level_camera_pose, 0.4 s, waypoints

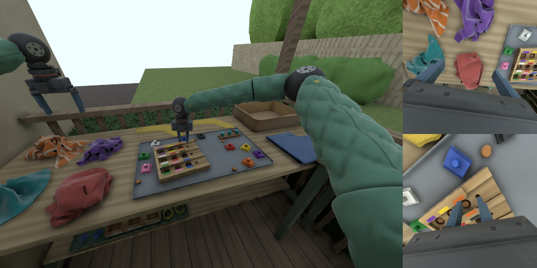R -102 444 646, 0 100 -1, 100 0 -1, 34. L -551 207 512, 0 100 0, 99 0 16, 110. Camera 1314, 0 53 85, 100 0 0
R474611411500600499600500499034 L362552378500600500599500516110

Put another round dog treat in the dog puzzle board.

R490614434500600500596500471034
